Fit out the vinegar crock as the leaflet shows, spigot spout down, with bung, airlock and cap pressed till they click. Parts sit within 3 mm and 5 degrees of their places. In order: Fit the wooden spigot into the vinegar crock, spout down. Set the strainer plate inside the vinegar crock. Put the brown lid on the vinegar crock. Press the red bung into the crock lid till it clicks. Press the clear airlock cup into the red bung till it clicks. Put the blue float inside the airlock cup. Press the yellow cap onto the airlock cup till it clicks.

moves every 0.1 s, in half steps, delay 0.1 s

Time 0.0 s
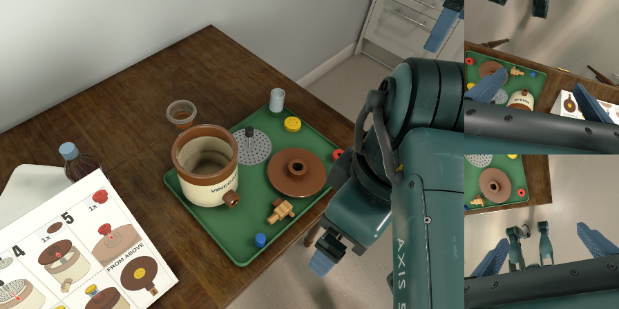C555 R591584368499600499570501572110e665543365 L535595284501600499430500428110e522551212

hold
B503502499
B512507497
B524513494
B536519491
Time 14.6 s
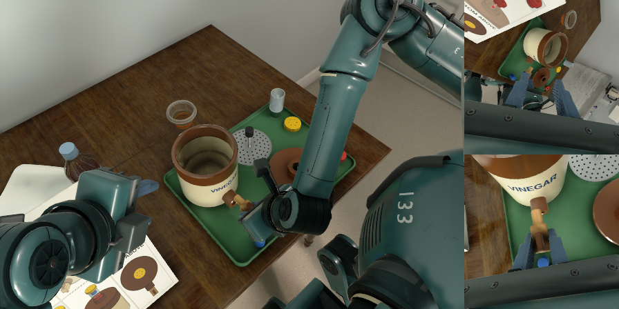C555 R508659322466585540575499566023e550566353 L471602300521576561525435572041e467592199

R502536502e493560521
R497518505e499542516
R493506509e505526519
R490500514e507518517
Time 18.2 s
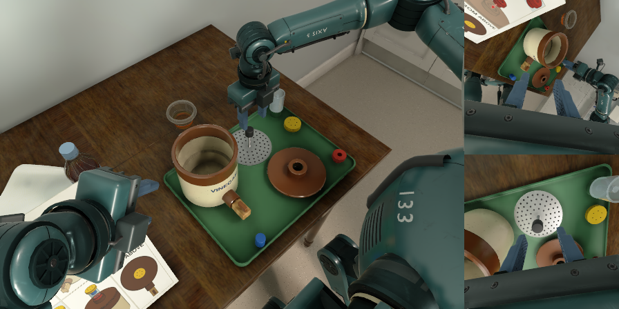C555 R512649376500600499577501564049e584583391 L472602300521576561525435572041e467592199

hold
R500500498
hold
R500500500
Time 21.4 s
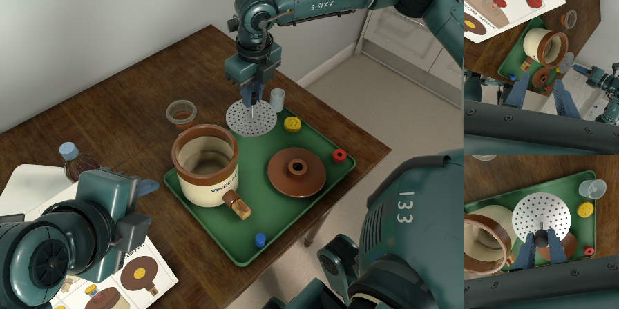C555 R511629376500600500577500564020e584575390 L472602300521576561525435572041e467592199

R473408468
R455428448
R443456436498500500500
R441492432
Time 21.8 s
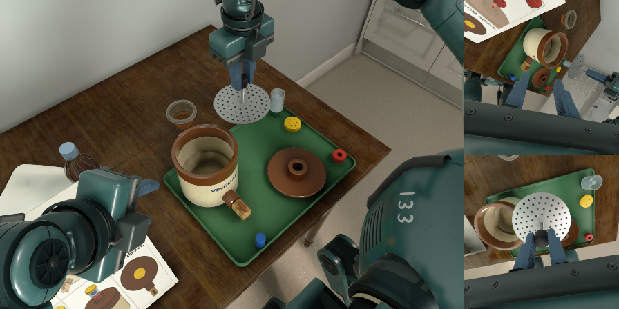C555 R504611368500600500576500565020e578567384 L472602300521576561525435572041e467592199

R446522442
R464534461
R482532478500500502500
R495520493
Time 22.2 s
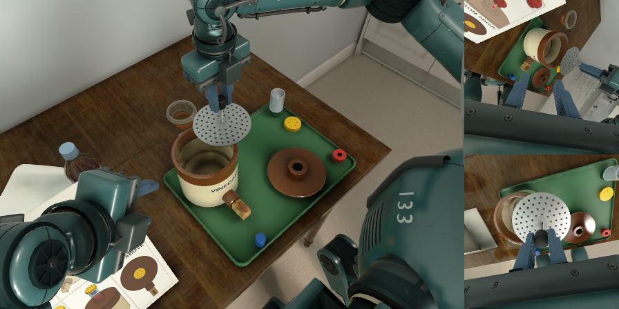C555 R494616357500600499576501564020e566569376 L471602300521576561525435572041e467592199

hold
hold
hold
R491500491
R479504481
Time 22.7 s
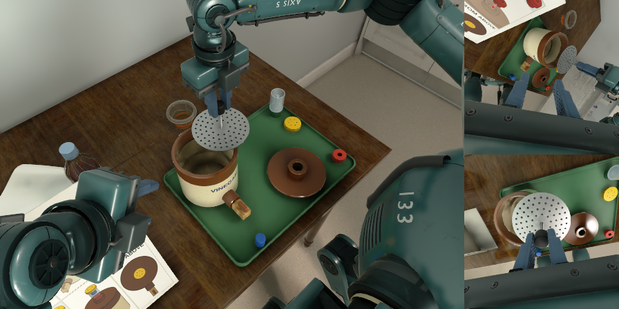C555 R494617357500600499576501565020e566569376 L472602300521576561525435572041e467592199

R464510467e464500465
R460514462
R469518468
R483524482
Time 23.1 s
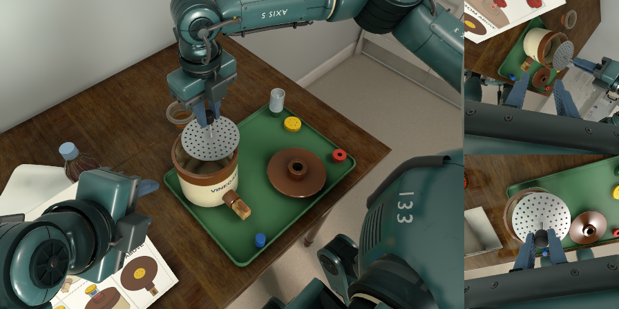C555 R488619351500600499576501565020e560570370 L472602300521576561525435572041e467592199

R493526495500500500500
R498526498
R500530500
R500536500
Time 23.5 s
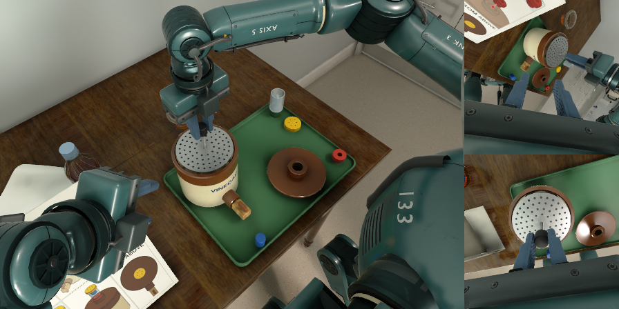C555 R485624349500600499576501565020e557573368 L472602300521576561525435572041e467592199

R500554500
R500570500
R500574500
R500560500
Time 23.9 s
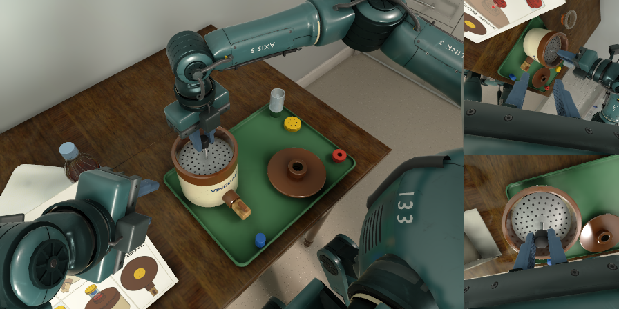C555 R485635349500600499576500565020e557578370 L472602300521576561525435572041e467592199

R502544500
R502530500
R500516500
R500506500500500500519
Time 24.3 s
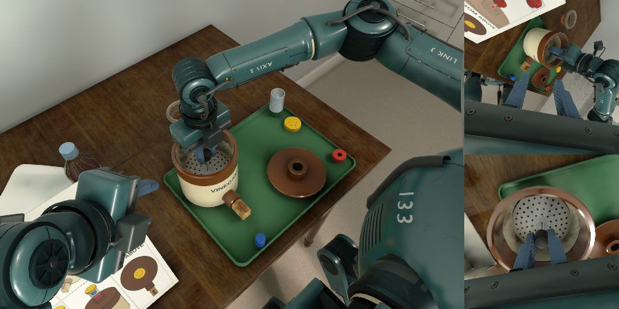C555 R485646349500600499576501564020e556583370 L472602300521576561525435572041e467592199

hold
hold
hold
hold
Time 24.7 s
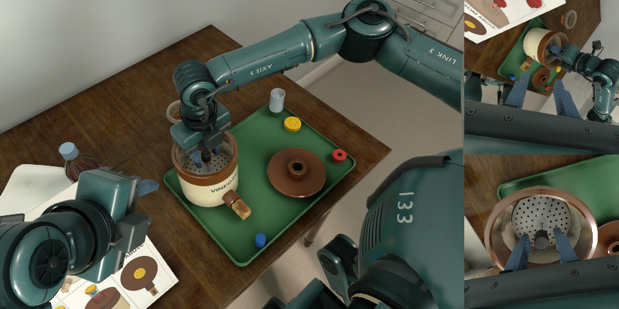C555 R485647349500600499576501564039e556584370 L472602300521576561525435572041e467592199

hold
R500484500
R500466500
R504442501
R516430501500500500505
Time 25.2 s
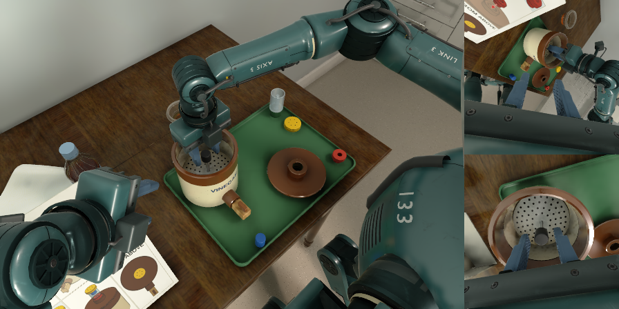C555 R485643349500600499576501564039e557582370 L472602300521576561525435572041e467592199

R549438504
R582460507500500500508e567460552
R601480511
R607496510500500500509
